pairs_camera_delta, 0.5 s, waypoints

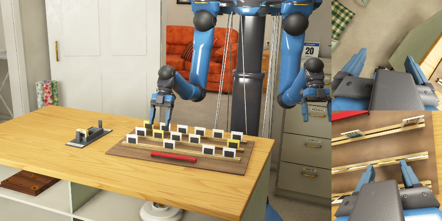R -28 53 1662, -15 98 -12, -95 -11 31, 62. L 621 33 1543, 1 98 -19, -100 0 -5, 94. Base. Camera 629, 1 -96 -30

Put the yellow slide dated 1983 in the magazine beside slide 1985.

R: position x=+0 y=+32 z=+9 | L: position x=+0 y=+0 z=+0 | base forward=+0 left=+0 turn_left=+0.0
